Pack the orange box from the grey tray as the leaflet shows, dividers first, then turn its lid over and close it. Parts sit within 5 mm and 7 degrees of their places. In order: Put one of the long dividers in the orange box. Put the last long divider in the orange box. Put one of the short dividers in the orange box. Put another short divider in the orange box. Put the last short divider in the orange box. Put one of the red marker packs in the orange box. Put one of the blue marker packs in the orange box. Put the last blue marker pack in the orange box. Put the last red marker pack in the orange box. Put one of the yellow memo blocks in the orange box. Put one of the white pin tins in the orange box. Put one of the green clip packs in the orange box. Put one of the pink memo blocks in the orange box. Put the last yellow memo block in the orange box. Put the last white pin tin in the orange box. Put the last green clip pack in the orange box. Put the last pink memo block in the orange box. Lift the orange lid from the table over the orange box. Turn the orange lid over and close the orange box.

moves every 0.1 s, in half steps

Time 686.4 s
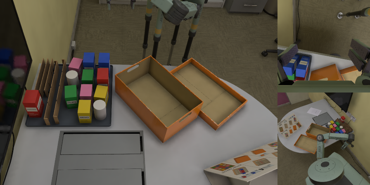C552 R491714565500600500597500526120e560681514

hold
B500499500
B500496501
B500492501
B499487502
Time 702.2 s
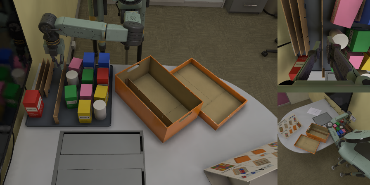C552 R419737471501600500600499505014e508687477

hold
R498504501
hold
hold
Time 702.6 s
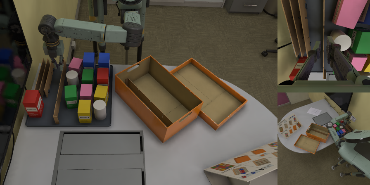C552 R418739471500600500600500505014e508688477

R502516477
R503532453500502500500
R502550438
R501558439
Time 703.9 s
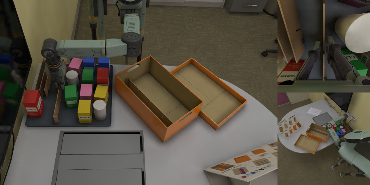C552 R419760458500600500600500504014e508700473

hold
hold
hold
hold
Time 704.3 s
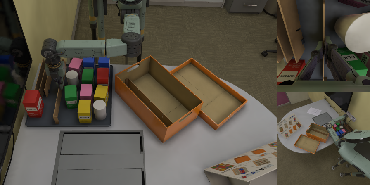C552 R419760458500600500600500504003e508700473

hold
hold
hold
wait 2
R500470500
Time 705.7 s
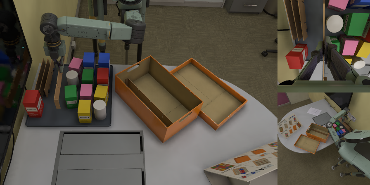C552 R426725457499600499600501509002e511685478

R598466495502482499500
R609486494502480499500
R614496494502480499500
R616500495502480499500
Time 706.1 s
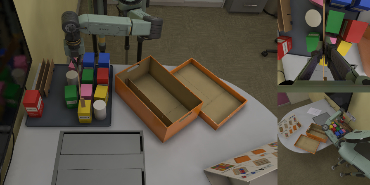C552 R446722456499600500598501521002e530682484

R614500496500480500500
R614502496499480498500
R615502493501480497500
R613500492502480499500
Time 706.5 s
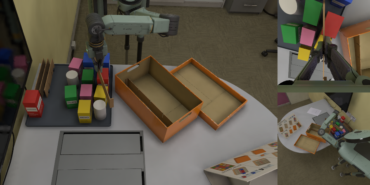C552 R470722455500600499594501535002e550683493

R612500495502480499500
R616500495502480499500
R614500496500480500500
R614500494499480498500
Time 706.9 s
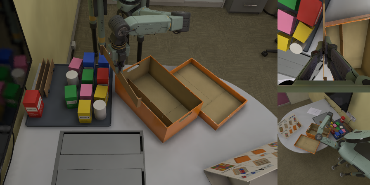C552 R497722454499600500587501550002e565687504

R614500494501480497500
R614500494502480499500
R615500493500478500500
R614500494499480498500e538506557
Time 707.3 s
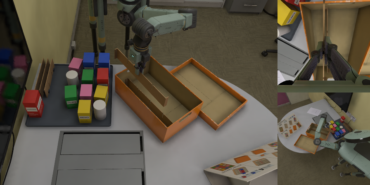C552 R520722453499600500578501562002e576690516

R612500495501480497500e531498556
R612498495501480497500e523478562
R606498496500480500500e517480556
R586498497499484498500e513490538
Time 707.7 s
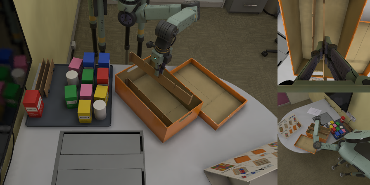C552 R543722452499600500569500573002e581688528

R561500496499490498500e509502522
R530502498
R509502500500498500500
hold
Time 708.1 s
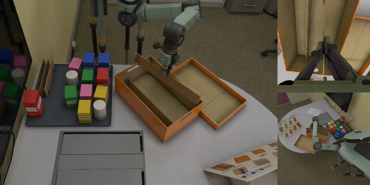C552 R549722452500600500566500575002e583688531

hold
R499524498
R502552499500502500500
R502578499500510500500
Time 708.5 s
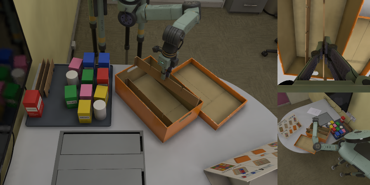C552 R549729451500600500567500574002e584690531

R503588501500518500500
R501596502500520500500
R501596502500520500500
R501592502
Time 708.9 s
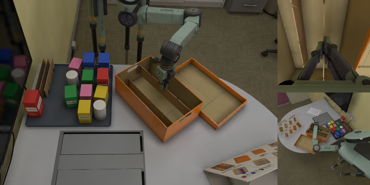C552 R549749452500600500577500564002e587701532

R500582500
R500560500
R500540500
R500518500
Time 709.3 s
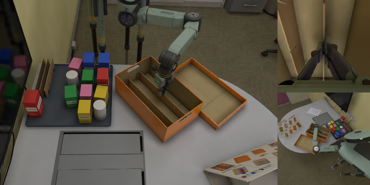C552 R549760452500600500577500564002e589708532

hold
hold
R500500500500502500510
R500500500500502500508
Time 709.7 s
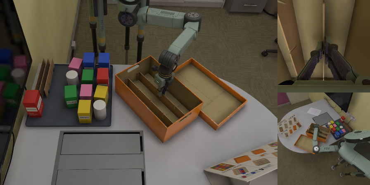C552 R549761452500600500578500563008e589708532

hold
R500500500
R500484500
R500458500
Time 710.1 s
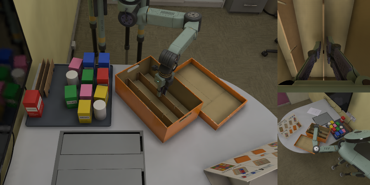C552 R549758452500600500578500563014e589708532

R500432500
R500422500
R498416501500498500500
R496416500
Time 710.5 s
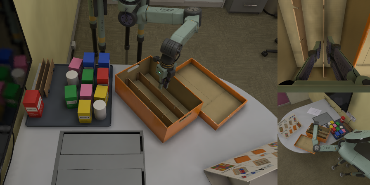C552 R549744452500600500577500563014e587700532

R480422505500490500500
R458434515500478500500
R438458523500468500500
R426480526500464500500
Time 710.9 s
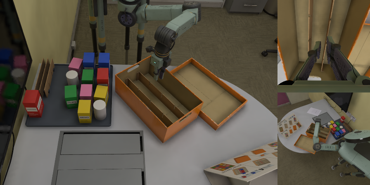C552 R541731454500600500568500573014e584691531

R420494527500462500500
R420498527501460502500
R419498530501460502500
R421498529501460502500
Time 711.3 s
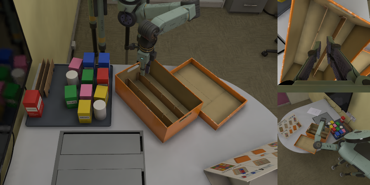C552 R523730461500600500542500591014e581685530

R420498527500460500500e482486473
R418498528501460502500e482498464
R418498528501460502500e483508457
R422496528501460502500e477494463
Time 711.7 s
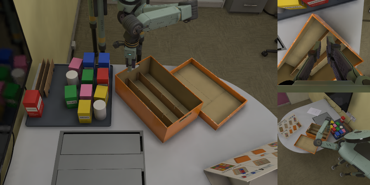C552 R506729467500600500514500599014e577683523

R421498529500458500500e473490460
R421498529500460500500e471500452
R420498527501460502500e468512442
R420498527501460502500e463504445
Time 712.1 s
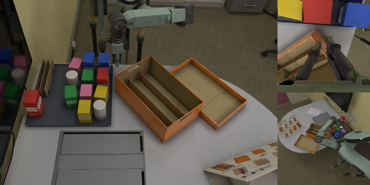C552 R489729473500600500485500599014e571682513

R418498528501458502500e457500446
R421496529500460500500e452494450
R419496530500460500500e446498447
R421498526500460500500e444494452
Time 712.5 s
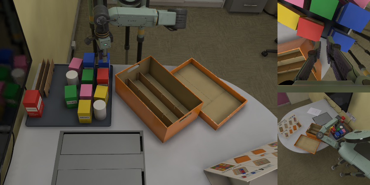C552 R472728479501600500458501591014e560681502

R420498527501460502500e441500449
R421498526501460502500e436510445
R420498527501460502500e432506449
R421500525500460500500e427504454
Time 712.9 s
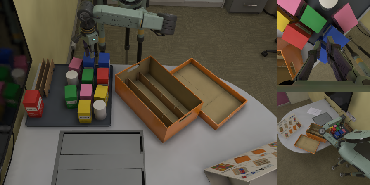C552 R458728484500600500436500577014e546682491

R420504514500460500500e425502459
R416512498501460502500e419516456
R417520482501460502500e419518460
R416528471500460500500e419510469
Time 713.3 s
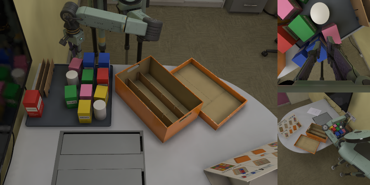C552 R438731483501600501415500553014e529684482

R415530465498460501500e420498480
R413530461498460501500e419502483
R413530461498460501500e418528476
R413532461498460501500e415536478
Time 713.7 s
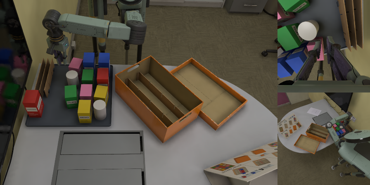C552 R422736477501600501405501530014e512686478

R413532461498460501500
R416530462499462503500
R426526466499466503500
R443520473498474501500
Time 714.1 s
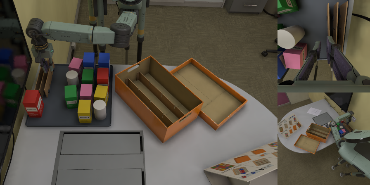C552 R404743469501600501400501501014e494690476

R467512483496484502500
R487504491
R498500496
hold
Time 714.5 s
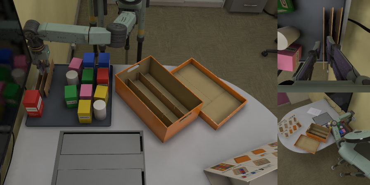C552 R401744467500600500400500496014e490690477

R500500500500500500500
hold
hold
R501516524500500500496
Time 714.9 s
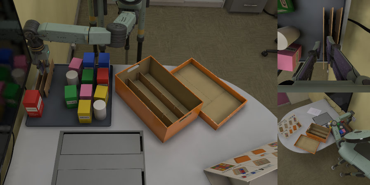C552 R401744468500600500400500496014e490690477

R500534545
R498552539
R499562521
R499560507
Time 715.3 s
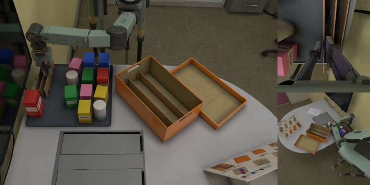C552 R400755475500600500400500496010e491693476

R501548502
R500528500
hold
hold
hold
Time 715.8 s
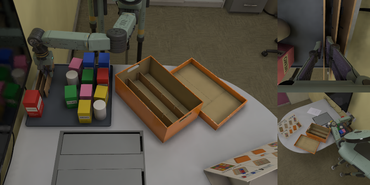C552 R401760475500600500400500496010e491697475

R500500500500500500490
hold
hold
hold
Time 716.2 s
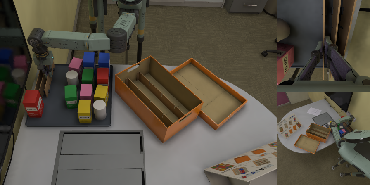C552 R401760475500600500400500496003e491696475

hold
hold
hold
hold
R500470500
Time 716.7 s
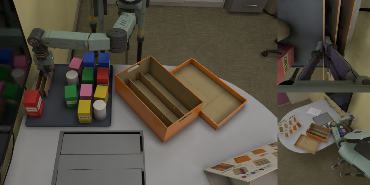C552 R401760475500600500400500496002e491696475

R500438500
R500412500
R506410499
R521406498500504500500
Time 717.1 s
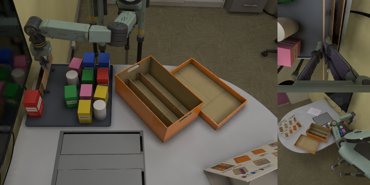C552 R401742475500600500400500496002e491689477

R541414497500508500500
R569430494502512499500e561476505
R589450490502514499500e581488501
R608468488502516499500e600496503
